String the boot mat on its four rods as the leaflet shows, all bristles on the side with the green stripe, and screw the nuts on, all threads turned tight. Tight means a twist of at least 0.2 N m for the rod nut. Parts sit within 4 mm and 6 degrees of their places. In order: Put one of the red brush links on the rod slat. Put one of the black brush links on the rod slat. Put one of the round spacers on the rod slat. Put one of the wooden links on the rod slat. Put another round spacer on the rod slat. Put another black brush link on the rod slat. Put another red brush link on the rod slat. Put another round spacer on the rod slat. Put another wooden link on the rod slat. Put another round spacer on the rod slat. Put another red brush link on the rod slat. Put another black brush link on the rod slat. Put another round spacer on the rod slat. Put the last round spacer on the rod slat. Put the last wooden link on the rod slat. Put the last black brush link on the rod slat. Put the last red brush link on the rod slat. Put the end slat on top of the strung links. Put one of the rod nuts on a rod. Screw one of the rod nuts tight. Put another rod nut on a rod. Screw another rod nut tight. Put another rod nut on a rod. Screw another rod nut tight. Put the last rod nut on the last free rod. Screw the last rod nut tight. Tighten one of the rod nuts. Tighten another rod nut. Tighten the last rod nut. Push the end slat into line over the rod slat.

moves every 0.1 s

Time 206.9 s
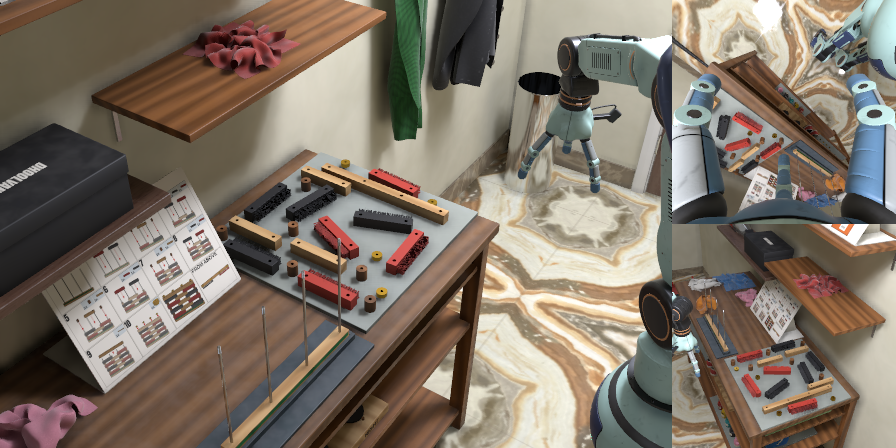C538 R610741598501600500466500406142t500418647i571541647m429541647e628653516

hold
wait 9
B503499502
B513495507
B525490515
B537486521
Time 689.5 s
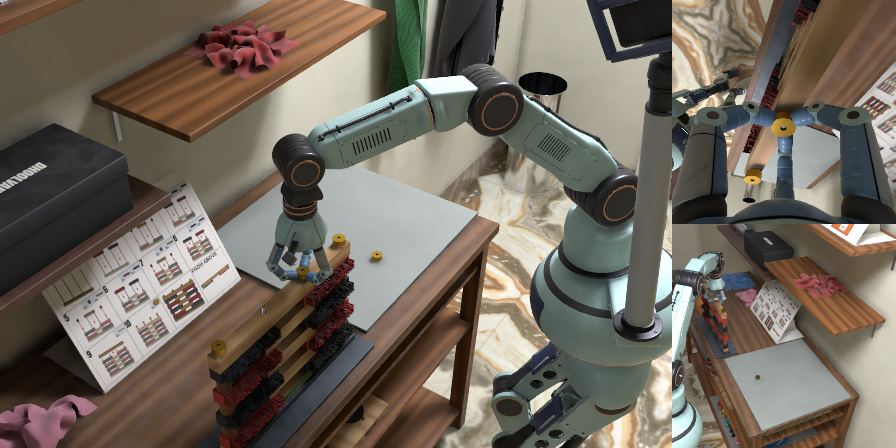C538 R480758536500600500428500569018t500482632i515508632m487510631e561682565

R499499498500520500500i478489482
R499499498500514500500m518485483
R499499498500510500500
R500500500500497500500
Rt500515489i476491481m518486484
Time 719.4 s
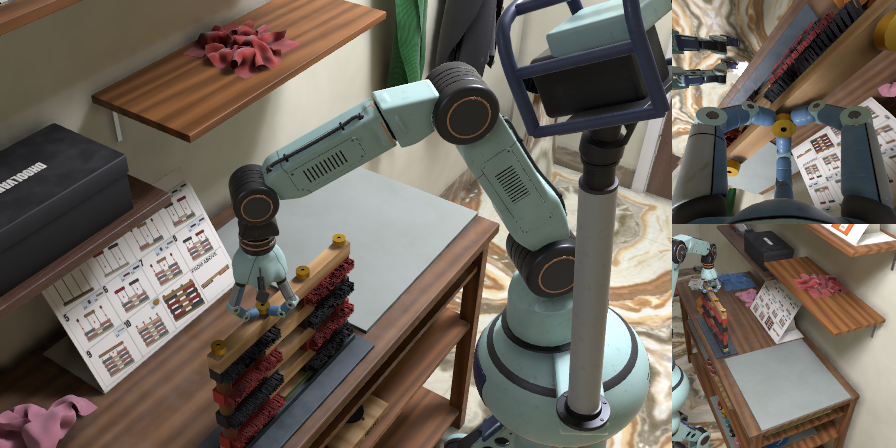C538 R464757512500600500412500548020t500482632i516508632m484509632e544663529

R500500500499559500500
R500500500500559500500
R500500500500559499500
R500500500500558499500
R500500500500559500500
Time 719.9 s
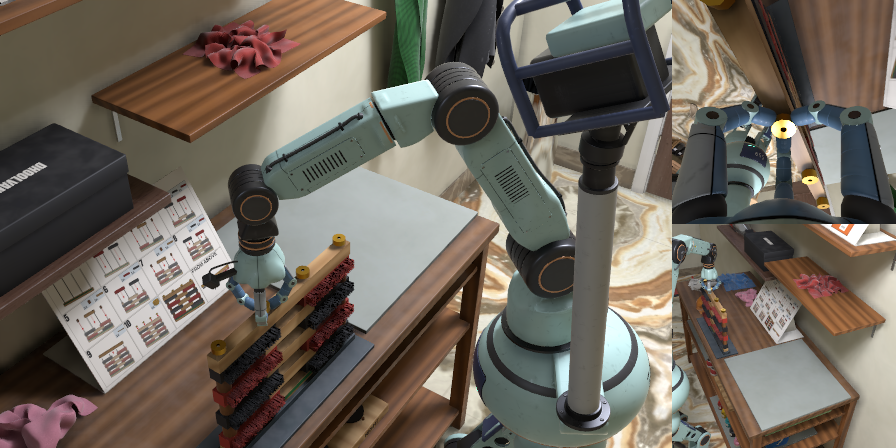C538 R464757512500600500504500600020t500482632i516508632m484509632e543663529

R500500500500559500500
R500499500500559500500t500503499i494499497m505496497
R500500500500558500500t500501500i498499499m502499499
R500500500500554500500t500499500i501500500m499500500
R500500500500533500500t500497500i503501500m497502500
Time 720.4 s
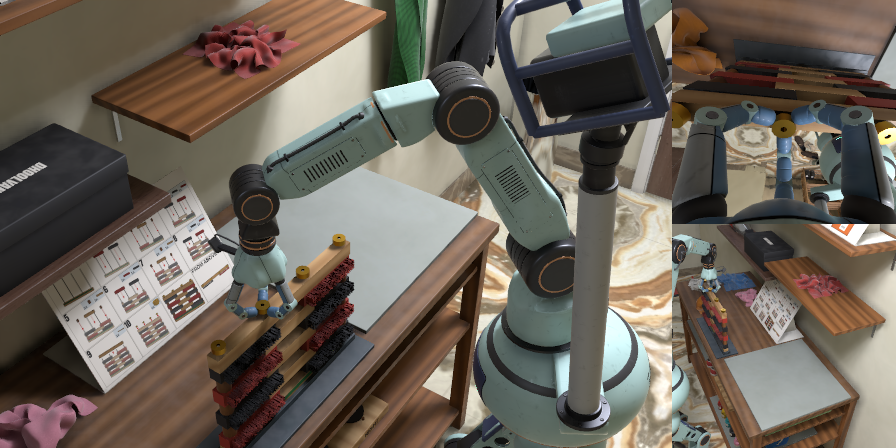C538 R464757512500600500589500546022t500481632i517508633m483510632e544663529

R500500500500508500500t500496500i503502500m496502500
R500500500500479500500
R500500500500456500500i502502500
R500499500500447500500t500499500
R500499500500445500500t500499500i501502500
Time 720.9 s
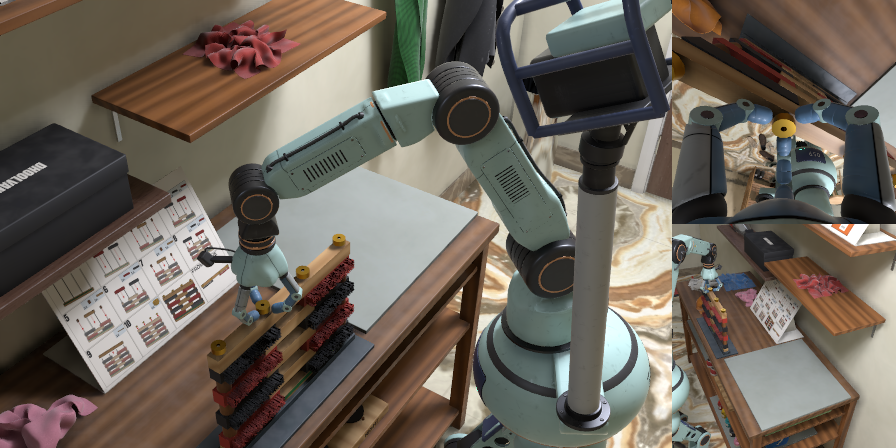C538 R464757512500600500546500589030t500477632i520511632m480511632e544663529

R500500500500446501500
R500500500500446501500
R500500500501445500500
R500500500501445500500
R500500500500445500500
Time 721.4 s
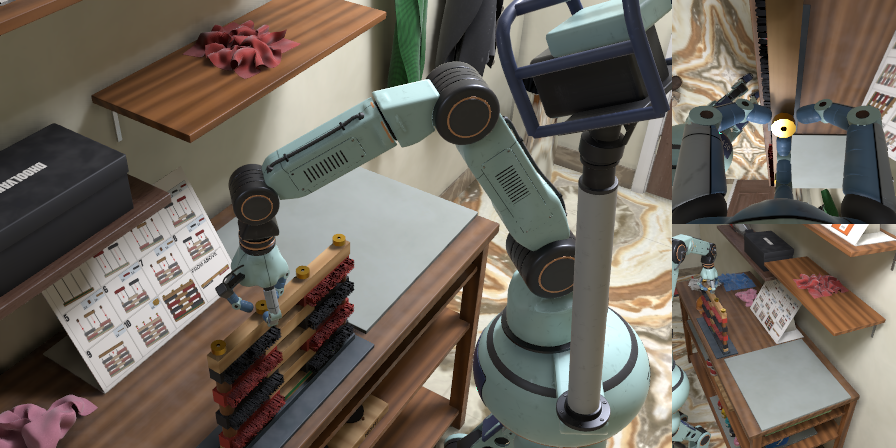C538 R464757512500600500456500590031t500477632i521512633m480511632e544663529

R500500500500445500500
R500500500500446500500
R500500500500445500500
R500500500500445500500
R500500500500445501500
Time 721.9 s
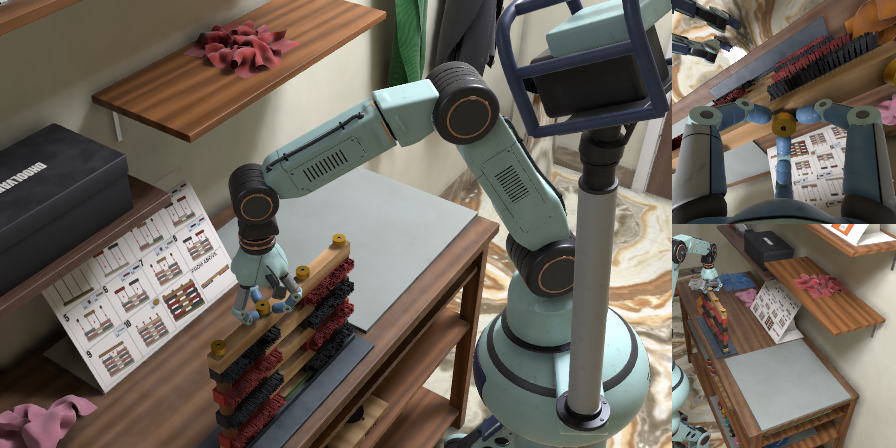C538 R464757512500600500400500497031t500477632i521512633m480511632e544663529

R500500500500445501500
R500500500500445500500
R500500500501446500500
R500500500501446500500
R500500500500446500500
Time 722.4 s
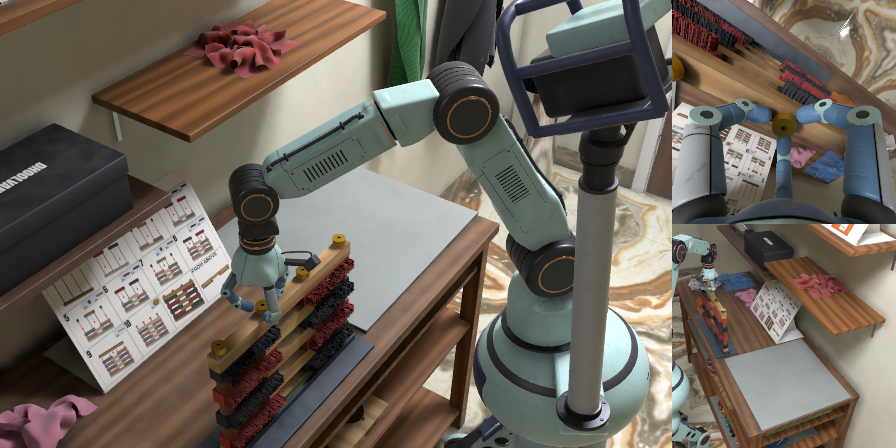C538 R464757512500600500453500412031t500477632i521512633m480511632e544663529

R500500500500445500500
R500500500500445501500
R500500500500445501500
R500500500500446500500
R500500500501445500500
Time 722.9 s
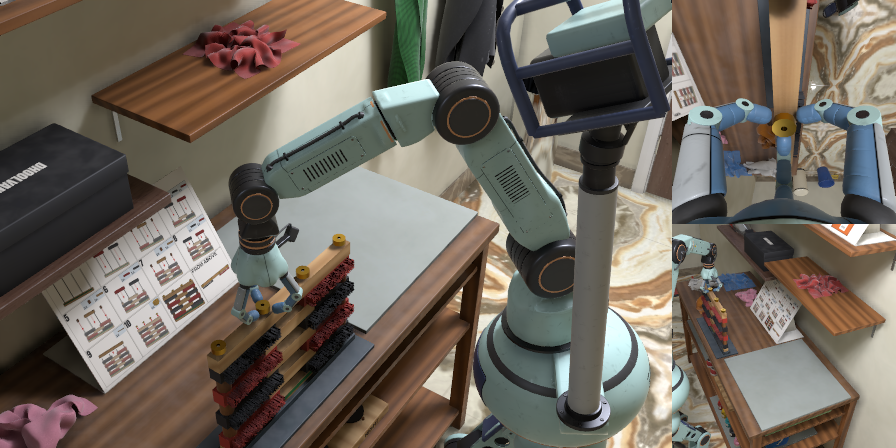C538 R464757512500600500552500415031t500477632i521512633m480511632e544663529

R500500500501445501500
R500500500500445501500t500505500i496498500m504498500
R500500500500445500500
R500500500500449500500t500505500i496498500m504498500
R500500500500469500500t500503500i496497500m504498500
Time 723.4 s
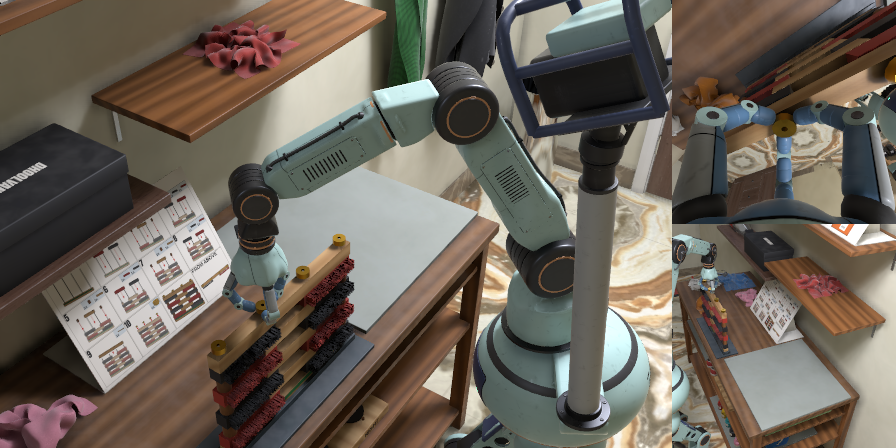C538 R464757512500600500600500496023t500481633i517510633m483510633e544663529

Rt500498500i496497500m501500500
Rt500499499i499499499m502500499
Rt500502498i497498497m504498497
R500500500500504500500i496498497m505498497
R500500500500525500500
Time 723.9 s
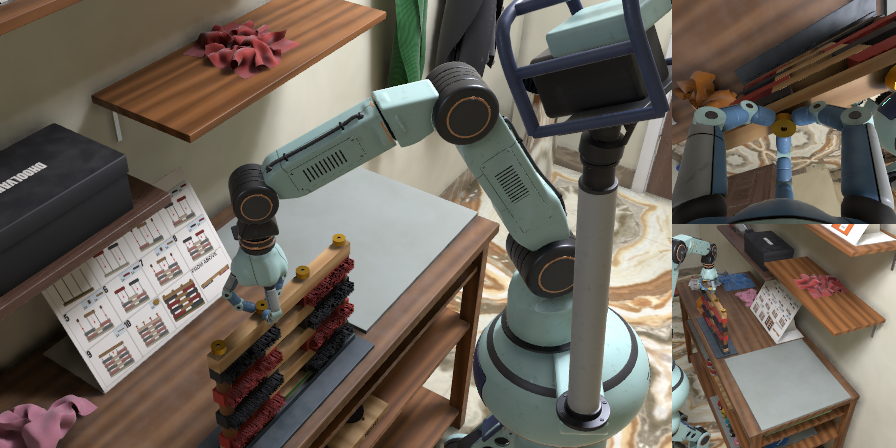C538 R464757512500600500600500492021t500481632i516509632m484509632e544663529

R500500500500547500500
R500500500500557500500t500503499i495498497m505497497
R500500500500558500500i494498496m505496496
R500500500500559499500t500504498i493497496m506496496
R500500500499559499500t500504498i492497496m507495496
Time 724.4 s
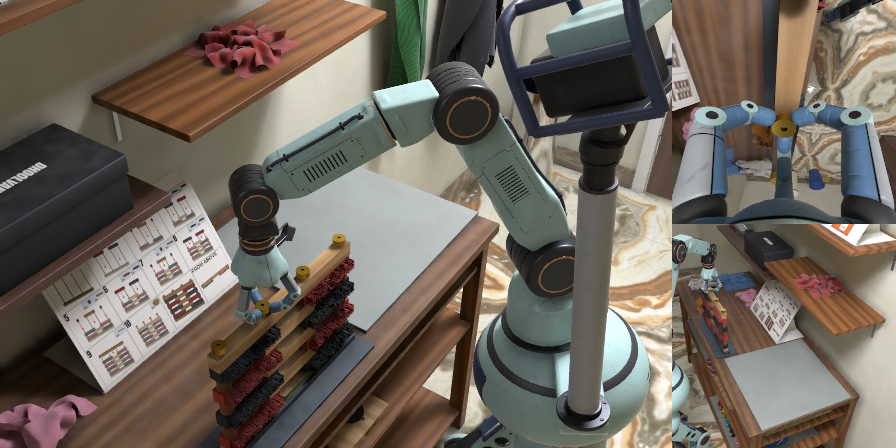C538 R464757512500600500540500408020t500481632i516508632m484509632e544663529

R500499500500559500500
R500499500500560500500
R500500500500559500500
R500500500499558499500
R500500500499560499500
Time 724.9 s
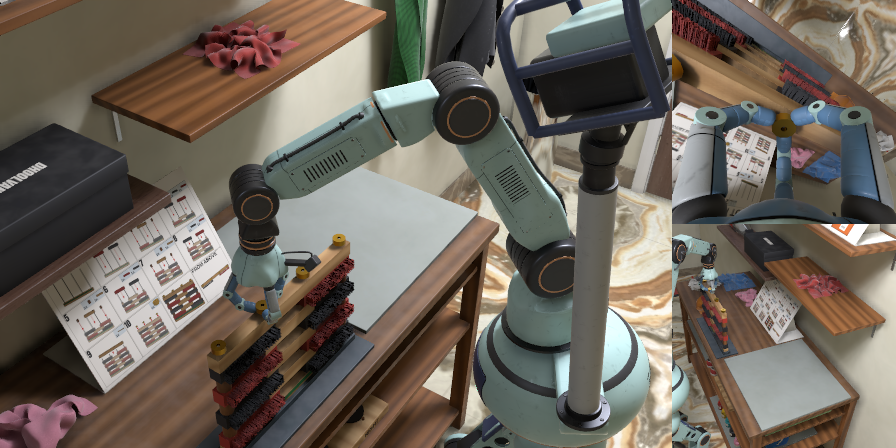C538 R464757512500600500444500417020t500481632i516508632m485509632e544663529

R500500500500560500500
R500500500500559500500
R500500500500559500500
R500500500499559499500
R500500500499559500500
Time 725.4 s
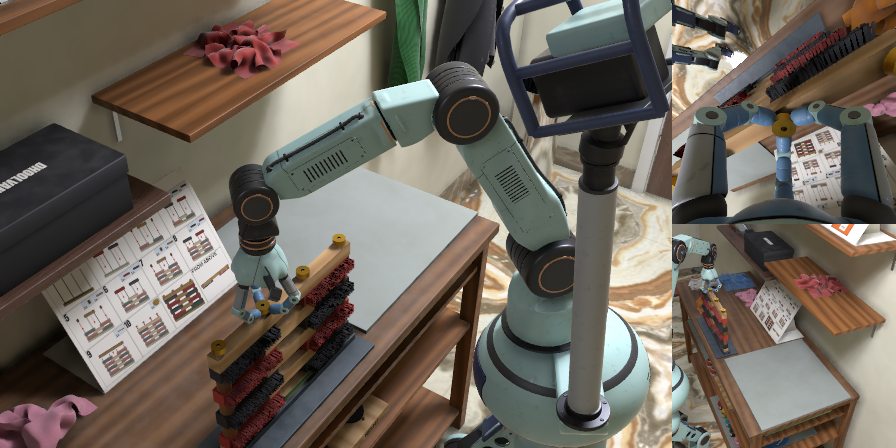C538 R464757512500600500403500526020t500481632i516508632m485509632e544663529

R500500500500559500500
R500500500500559499500
R500500500500559499500
R500500500500559500500
R500500500500560500500i492499496
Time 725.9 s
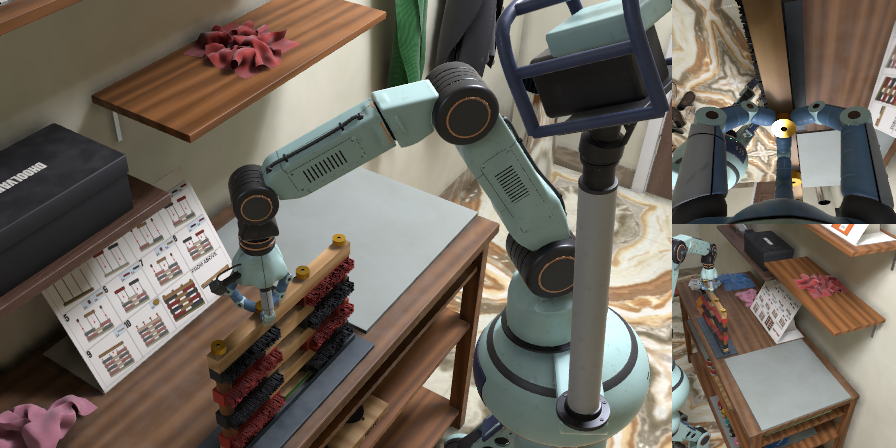C538 R464757512500600500482500598020t500481632i516508632m485509632e544663529

R500500500500559500500
R500500500500559500500
R500500500500559500500i494498497m505497497
R500500500500558500500t500501499i498499499m502499499
R500500500500555500500t500499500i501500500m499501500
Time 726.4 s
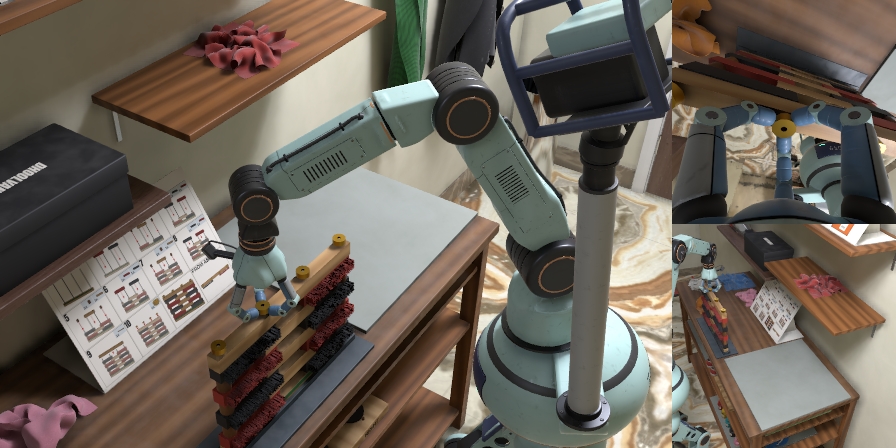C538 R464757512500600500574500568020t500481632i516509632m484509632e544663529

R500500500500534500500t500497500i503502500m498501500
R500500500500508500500t500496500i503502500m496502500
R500500500500479500500m497501500
R500500500500456500500i502502500m497501500
R500499500500447500500
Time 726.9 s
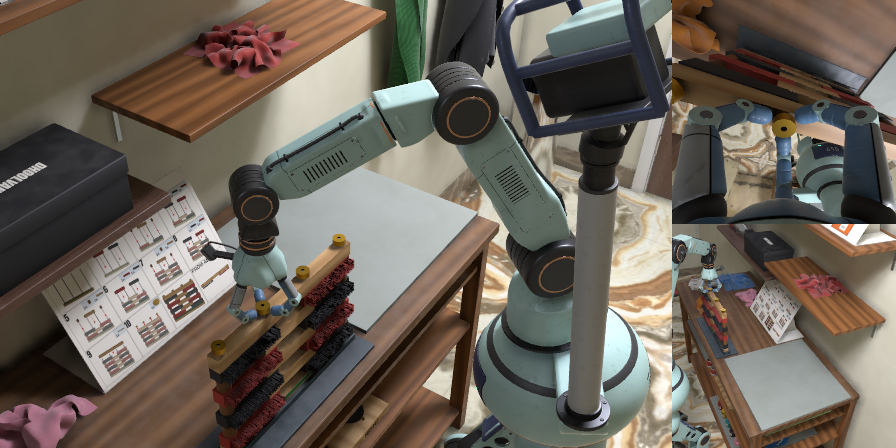C538 R464757512500600500563500577029t500477632i519511632m480511633e544663529

R500499500500445500500i501501500m499501500
R500500500500446501500i501501500
R500500500500446501500
R500500500500445500500t500500501
R500500500500444500500
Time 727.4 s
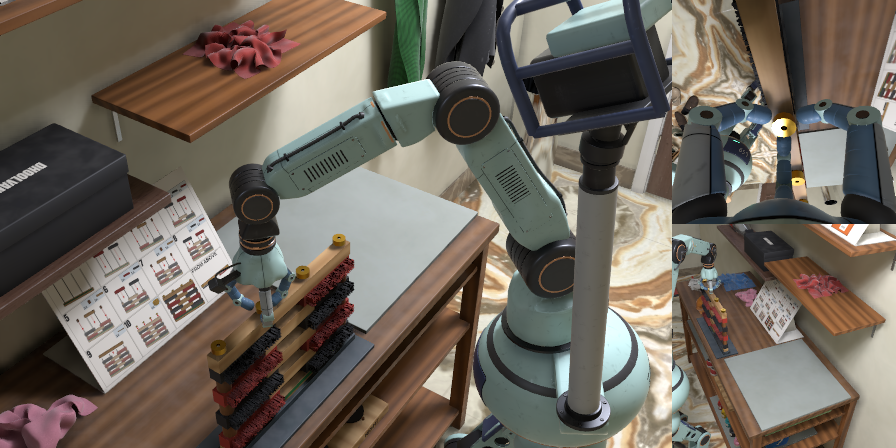C538 R464757512500600500465500594031t500476632i520512633m479512633e544663529

R500500500500445500500
R500500500500446500500
R500500500500445501500
R500500500500445501500
R500500500501446500500
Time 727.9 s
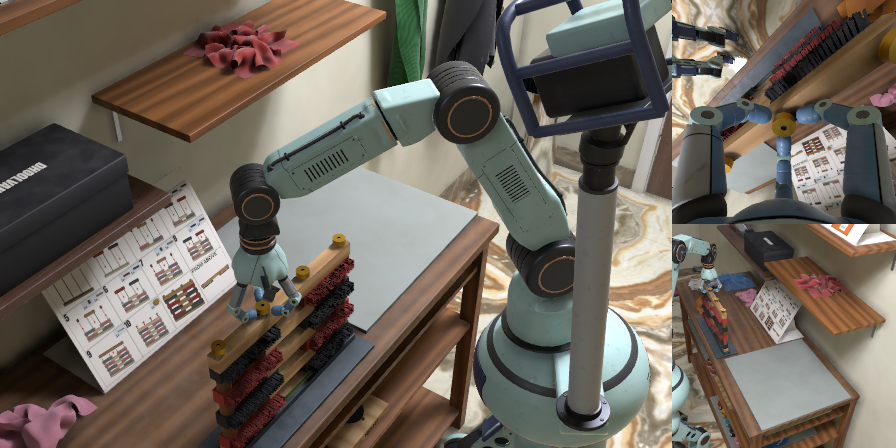C538 R464757512500600500402500517031t500477633i520512633m479512633e544663529

R500500500501446500500
R500500500500445500500
R500500500500445500500
R500500500500445500500
R500500500500446500500
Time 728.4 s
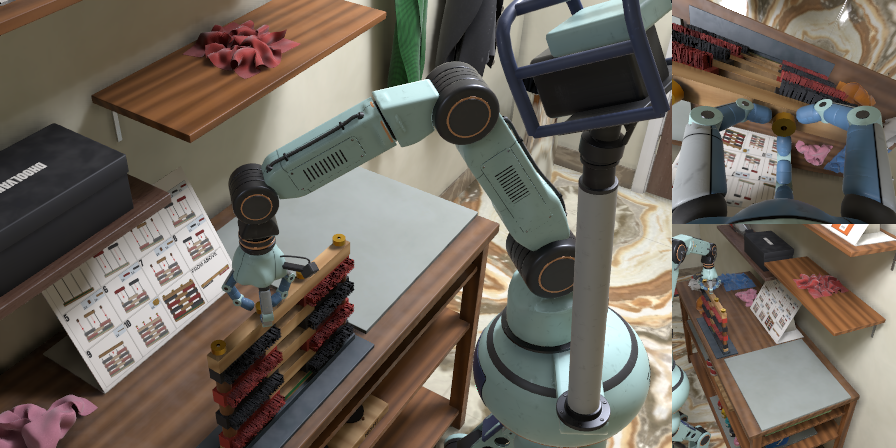C538 R464757512500600500428500431031t500477633i520512633m479512633e544663529

R500500500500445501500
R500500500500446501500
R500500500501446500500
R500500500501445500500
R500500500500446501500
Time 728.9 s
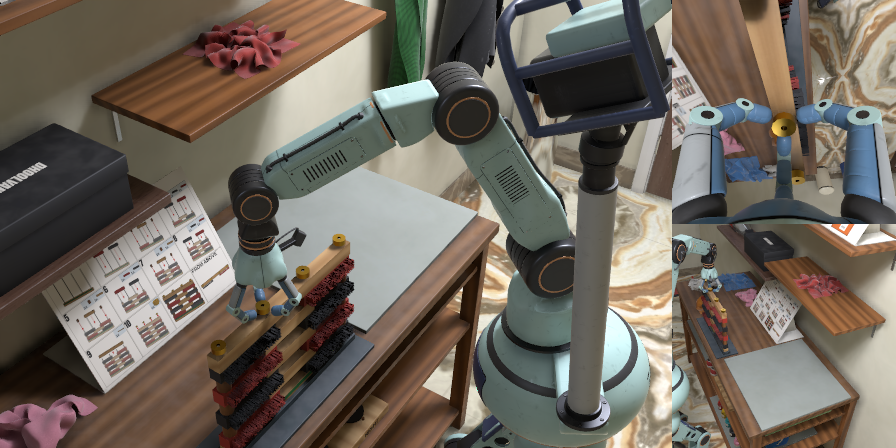C538 R464757512500600500534500406031t500477633i520512633m479512633e544663529

R500500500500446501500
R500500500500446500500
R500500500500445500500t500505500i496497500m504497500
R500500500500445500500
R500500500500449501500t500505500i496497500m504497500
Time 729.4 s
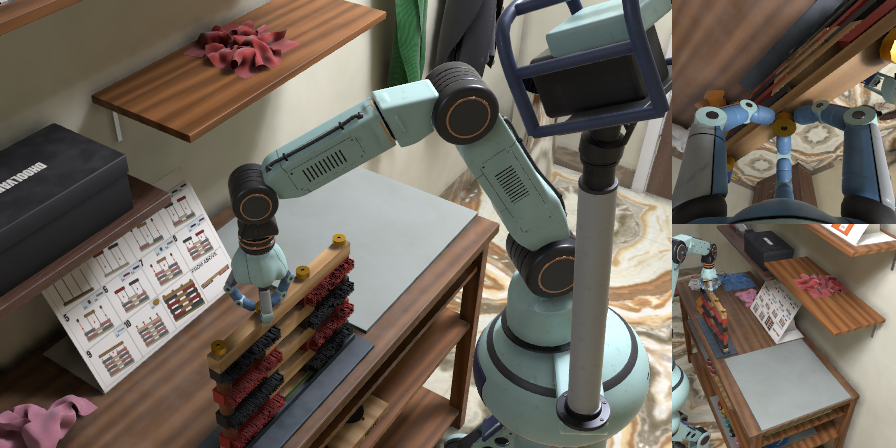C538 R464757512500600500598499481024t500480633i518510633m482510633e544663529

R500500500500469501500t500501500i496498500m505498500
Rt500499500i499500500m501500500
Rt500501498i497498498m504499498
R500500500500500500500t500504497i494496496m506498496
Rt500505496i492495494m508496494
R500500500500504500500t500504497i493496495
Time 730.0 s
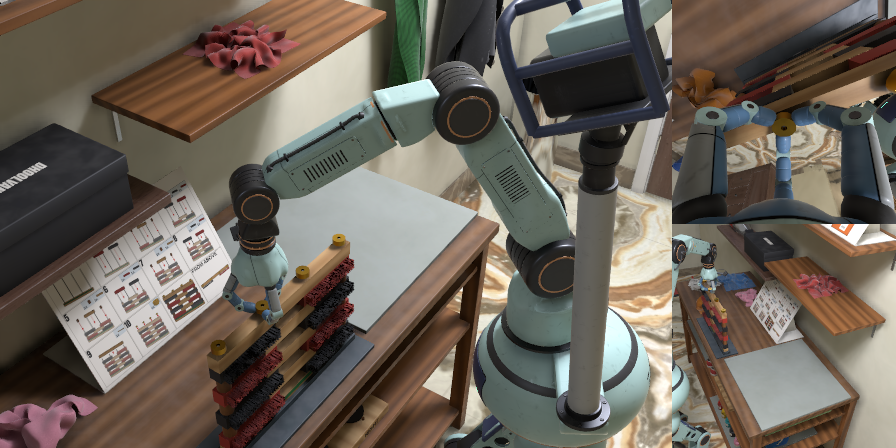C538 R464757512500600500600500500020t500482632i516509632m484508632e544663529

R500500500500525500500t500503498i494497496m506497496
R500499500500547500500t500502500i496498498m505499498
R500499500500557499500t500502499i495498497
R500499501500559499500t500503499i494498497m506498497
R500500501500559500500t500504498i493497496m506496496
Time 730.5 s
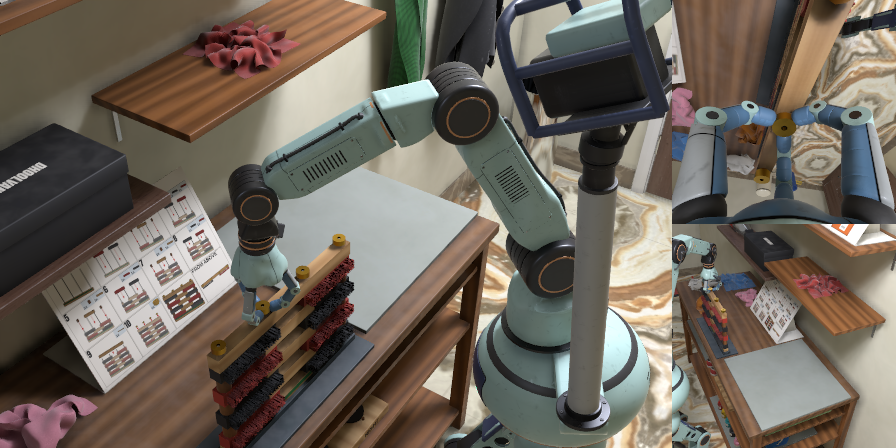C538 R464757512500600500568500426020t500482632i516509632m484509632e544663529

R500500500500558500500i492497496m507496496
R500500500499559500500
R500500500499559499500
R501499500500560499500
R500500500500559500500i492497495
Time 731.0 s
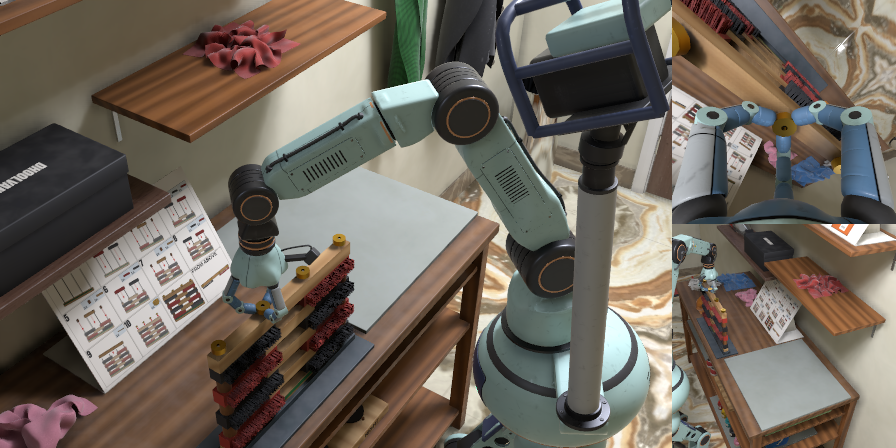C538 R464757512500600500453500412020t500482632i516509632m484508632e544663529

R500500500500558500500
R500500500499559500500
R500500500499559500500
R500499500500560499500
R500500500500559499500
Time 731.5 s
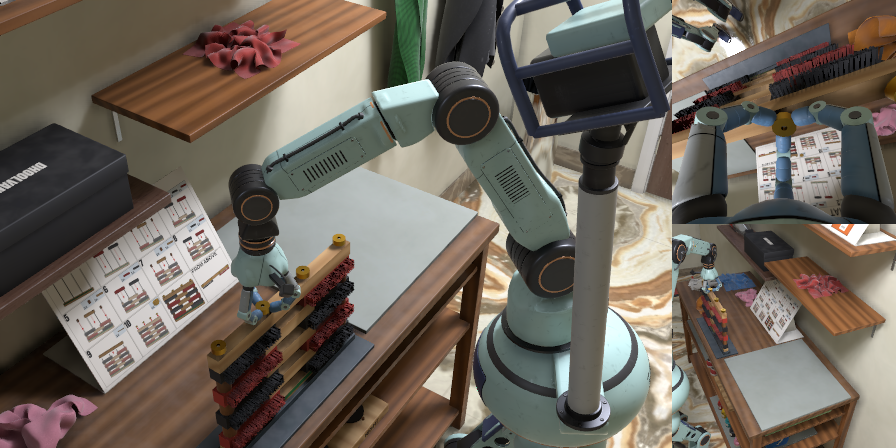C538 R464757512500600500400500504020t500482632i516509632m484508632e544663529

R500500500500559500500
R500499499500559500500
R500500499499559500500
R500500500499558500500
R500500500500559500500
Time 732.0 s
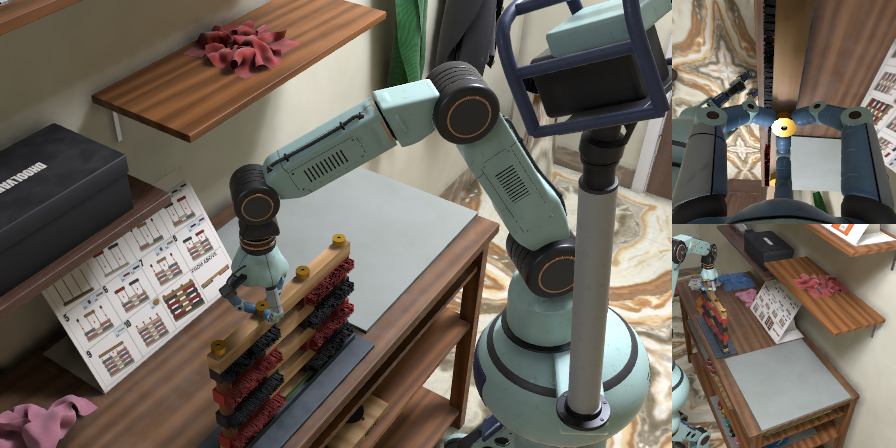C538 R464757512500600500461500592020t500482632i516509632m484508632e544663529

R499500500500559500500
R500500500500559500500
R500500500500559499500
R500500500500559499500t500503499i494498497m505497497
R499500500500559500500t500501499i498499499m502499499
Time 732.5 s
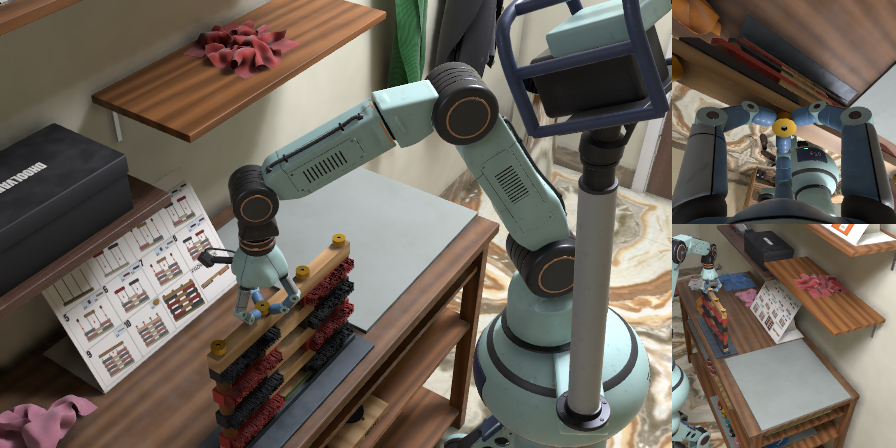C538 R464757512500600500566500575020t500482632i516509632m484508632e543663529

R500500500500555500500t500499500i501500500m499501500
R500500500500534500500t500497500i503502500m497502500
R500500500500508500500t500496500i503502500m496502500
R500500500500478500500
R500500500500455500500i502501500m498501500
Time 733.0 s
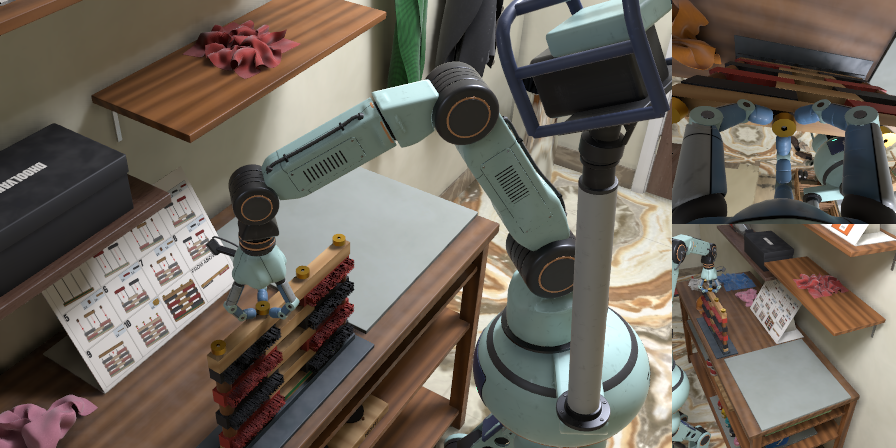C538 R464757512500600500583500556028t500478632i519511632m481510632e544663529

R500500500500447500500t500499500i501501500m499501500
R500500500500445501500i501501500
R500500500500445501500
R500500500500444500500t500499501
R500500500500444500500
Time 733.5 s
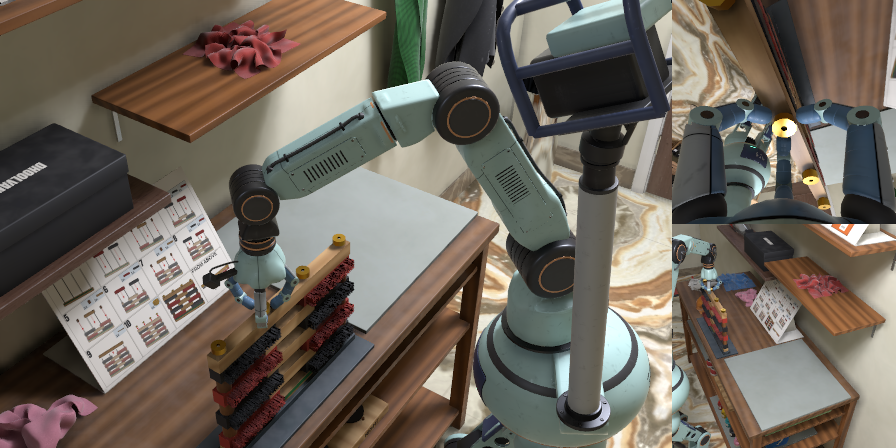C538 R464757512500600500483500599031t500477632i520512632m480511632e544663529

R500500500500444500500
R500500500500446501500
R500500500500445501500
R500500500501445500500
R500500500501445500500
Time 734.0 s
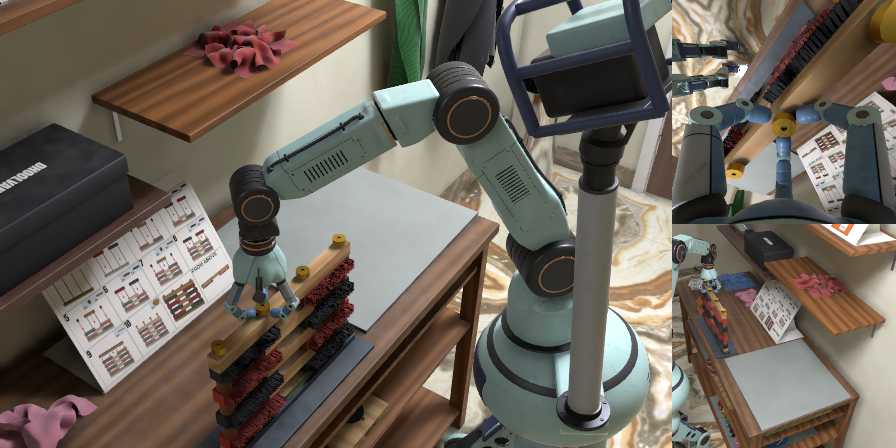C538 R464757512500600500406500534031t500476633i520512632m480511633e544663529

R500500500500445500500
R500500501500445500500
R500500500500445500500
R500500500500445500500
R500500500500444500500
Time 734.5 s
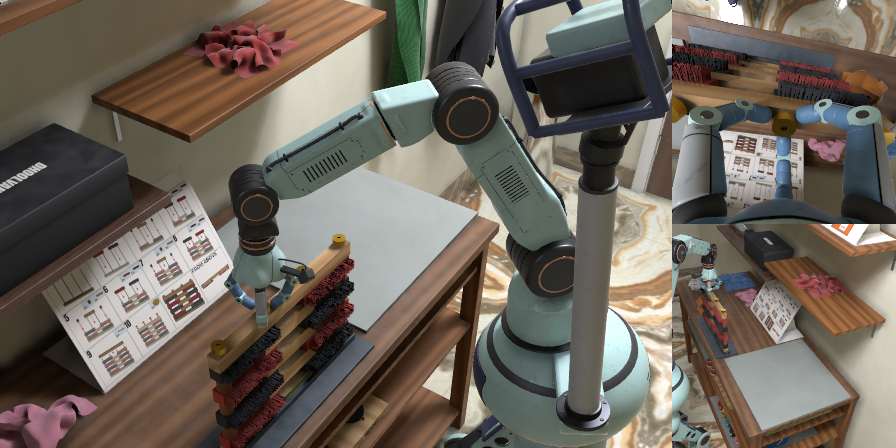C538 R464757512500600500424500435031t500476633i520512632m480511633e544663529

R500500500500444501500
R500500500500444501500
R500500500501445500500
R500500500501445500500
R500500500500444500500
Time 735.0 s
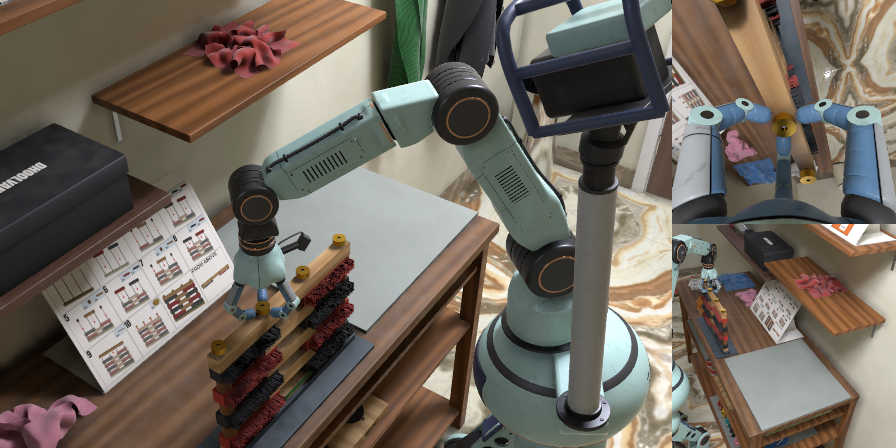C538 R464757512500600500509500400031t500476633i520512632m480511633e543663529

R500500500500445501500
R500500500500445501500t500505500i496498500m504498500
R500500500500444500500
R500500500500449500500t500505500i496498500m504498500
R500500500500468500500t500504500i496498500m504498500
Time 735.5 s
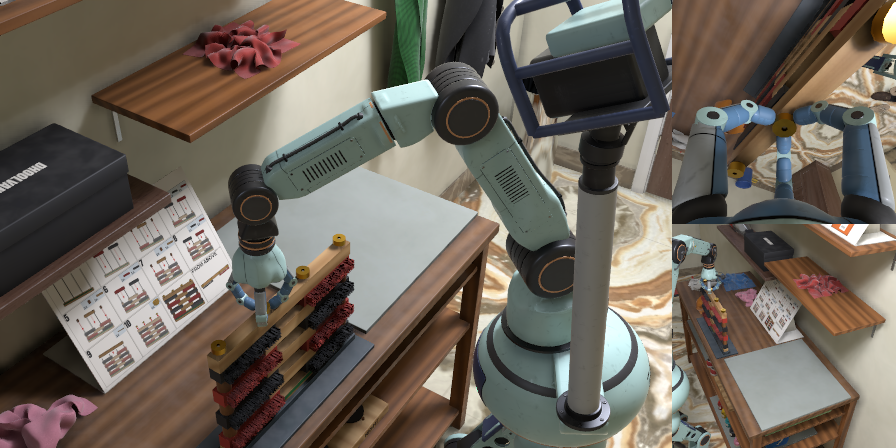C538 R464757512500600500592500462023t500481633i517510633m483510633e543663529

R500500500500488501500t500499500i496497500m501500500
Rt500500499i499499499m502499499
Rt500502498i496497497m505498497
R500500500500505500500t500505496i494496495m508496495
R500500500500525499500t500509494i489493491m513494491
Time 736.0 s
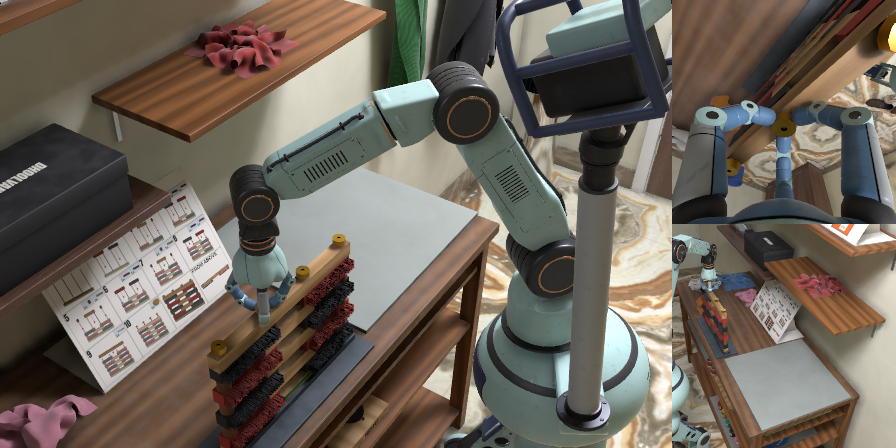C538 R464757512500600500591500459020t500481632i516508632m484509632e544663529

R500499500500545499500t500512492i484491488m516491488
R500499500500554500500t500513492i483491487m516490487
R500499500500557500500t500514491i481491485m518489485
R500499500500557500500t500515490i479490483m520488483
R500499500500557500500i478489482m521488482
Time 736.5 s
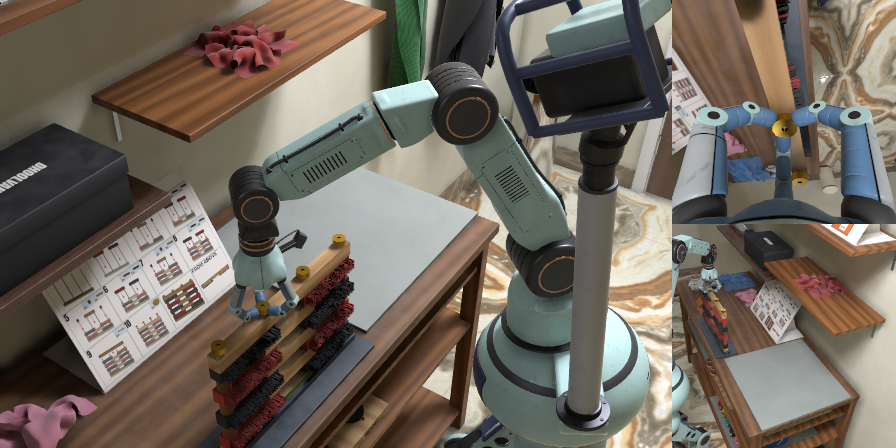C538 R464758512500600500511500401018t500483631i515508631m485507631e543663529

R501499500499557499500t500515490i478488482
R501499500499557499500m520489483
R500499500500557500500
R500499500500556500500
R500499500500557500500
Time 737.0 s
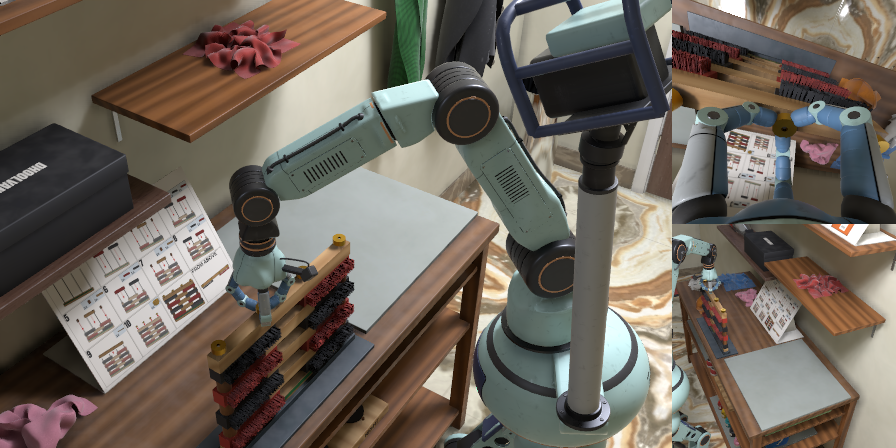C538 R464758512500600500417500444018t500483631i515508631m485507631e544663529

R500499500500555500500
R500499499499545500500
R500499499499533500500
R500498500500528500500t500514491i481489485m519491485
R500499500500527500500t500513491i481490485m518492486
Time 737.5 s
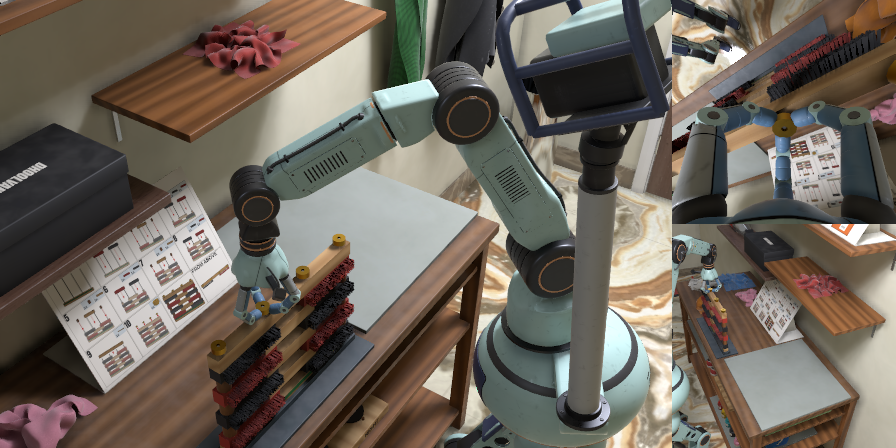C538 R464758512500600500401500513018t500483631i515508631m485507631e544663529

R500499499500527500500t500510494i484492489m515494490
R500499499500527500500t500511493i483491488m516493489
R499499500500527500500m516492488
R499499500500527500500t500513492i481490485m518491486
R500499500500527500500t500514490i479489482m520489483
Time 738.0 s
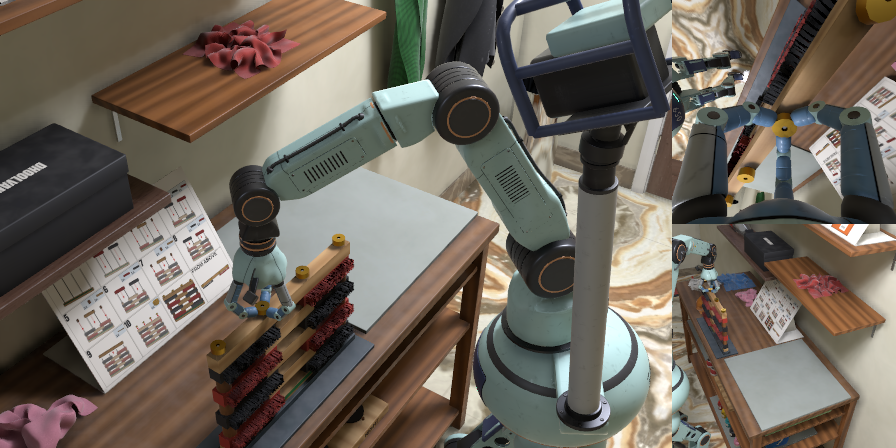C538 R464758512500600500421500561018t500483632i516508632m485508631e544663529

R500499499499527500500t500515489i478488481m521489482
R500499500499527500500t500514490i479489483m519489484
R499499500500527500500t500511493i483492487m515491488
R499499500500527499500t500510494i482495488m514490489
R500499500500527500500i483497489m513488489
